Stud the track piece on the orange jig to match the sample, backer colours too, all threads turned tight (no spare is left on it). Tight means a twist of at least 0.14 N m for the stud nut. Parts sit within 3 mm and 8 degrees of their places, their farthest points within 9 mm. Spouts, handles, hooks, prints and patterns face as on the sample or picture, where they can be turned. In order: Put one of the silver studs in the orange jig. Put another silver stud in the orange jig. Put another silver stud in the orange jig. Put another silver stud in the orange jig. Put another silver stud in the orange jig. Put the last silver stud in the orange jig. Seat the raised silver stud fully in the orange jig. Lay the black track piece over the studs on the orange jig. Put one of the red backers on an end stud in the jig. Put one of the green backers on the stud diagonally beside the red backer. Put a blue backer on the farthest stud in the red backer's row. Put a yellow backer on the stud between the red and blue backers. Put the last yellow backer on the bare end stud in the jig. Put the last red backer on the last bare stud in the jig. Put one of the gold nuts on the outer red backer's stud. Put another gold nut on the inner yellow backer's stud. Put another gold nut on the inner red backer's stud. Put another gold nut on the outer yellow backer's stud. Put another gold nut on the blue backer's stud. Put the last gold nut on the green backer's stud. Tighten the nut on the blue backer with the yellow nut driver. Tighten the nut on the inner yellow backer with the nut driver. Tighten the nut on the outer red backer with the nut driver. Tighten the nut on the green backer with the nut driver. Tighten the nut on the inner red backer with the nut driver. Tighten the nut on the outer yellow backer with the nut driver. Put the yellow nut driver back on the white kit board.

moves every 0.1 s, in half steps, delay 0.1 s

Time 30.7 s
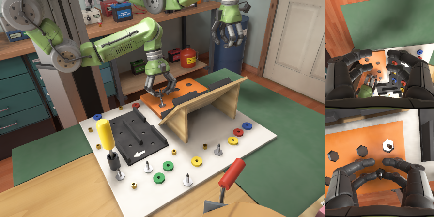C536 R487622439512595471408500461019t518481630i518516630m482516631r482483630e407570431 L551581456501600500538500407030t518523631i518477631m482477631r482523631e489543495

R498484501r500498500
R498468501
R499448498t500501500i500499500
R501436490503500501500
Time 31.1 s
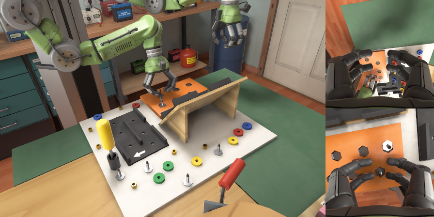C536 R487619439512595471408500461028t518478630i518522631m482521631r482479631e407569431 L551581456501600500538500407030t518523631i518477631m482477631r482523631e489543495

R512436464507500505500
R519442436513500507500
R524448416515498506500
R523454409513498507500
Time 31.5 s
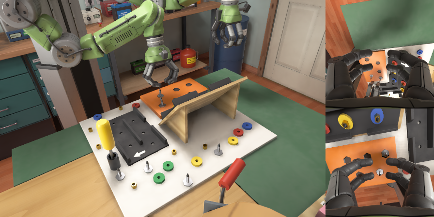C536 R489606432510597477408500461026t518479631i518521631m482521631r482479631e410565432 L551581456501600500538500407030t518523631i518477631m482477631r482523631e489543495

R523458405513496507500
R517460403513496507500
R509464401512494505500
R501470399510494506500
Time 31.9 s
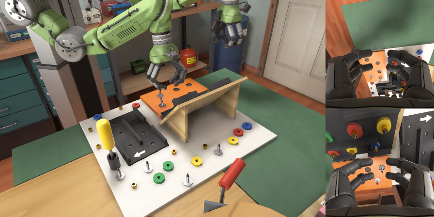C536 R494597412505599488409500459026t518479631i518521631m482521631r482479631e418560431 L551581456501600500538500407030t518523631i518477631m482477631r482523631e489543495

R487478399506496503500
R472486401504496503500
R459496406
R450502411496500497500
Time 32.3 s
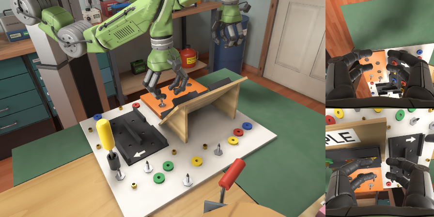C536 R492592391503600495410500456026t518479631i518521631m482521631r482479631e424554426 L551581456501600500538500407030t518523631i518477631m482477631r482523631e489543495

R449514412491500496500
R453524412488500495500
R465536412485502494500
R475546413480502493500
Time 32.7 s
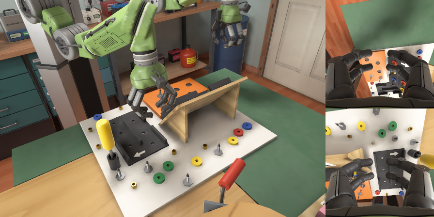C536 R482595371505599491410501455026t518479631i518521631m482521631r482479631e421556423 L551581456501600500538500407030t518523631i518477631m482477631r482523631e489543495

R486554418479500491500
R492560424479500491500
R497562442482500492500
R501560461484500493500
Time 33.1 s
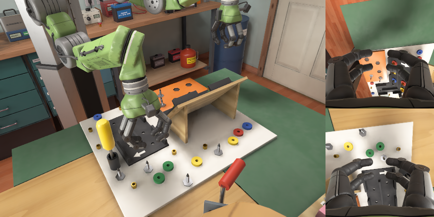C536 R478606353510597479410500456026t518479631i518521631m482521631r482479631e420563421 L551581455501600500538500407030t518523631i518477631m482477631r482523631e489543495

R501548481
R502532495
R501516502
hold
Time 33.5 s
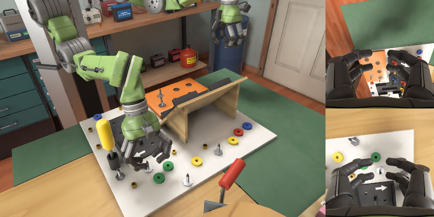C536 R479617347513595473410500456026t518479631i518521631m482521631r482479631e419566422 L551581455501600500538500407030t518523631i518477631m482477631r482523631e489543495

R499500503
hold
hold
hold
R494510506t500505500i500495500m500495500r500505500
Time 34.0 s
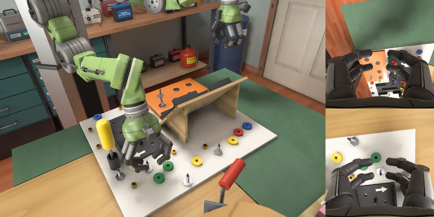C536 R479618347513595472410500456026t518479631i518521631m482521631r482479631e419566422 L551581455501600500538500407030t518523631i518477631m482477631r482523631e489543495

R490522510
R490528508i500495500m500495500r500505500
R496526505t500503500i500495500m500495500r500505500
R499522503i500495500m500495500r500505500
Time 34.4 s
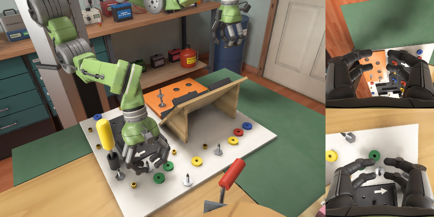C536 R477622348513595472410500456016t518484631i518516631m482516631r482484631e418567423 L551581455501600500538500407030t518523631i518477631m482477631r482523631e489543495

R501514502t500503500i500495500m500495500r500505500
Rt500503500i500495500m500495500r500505500
R498500501t500504500i500495500m500495500r500505500
Rt500504500i500494500m500497500r500505500
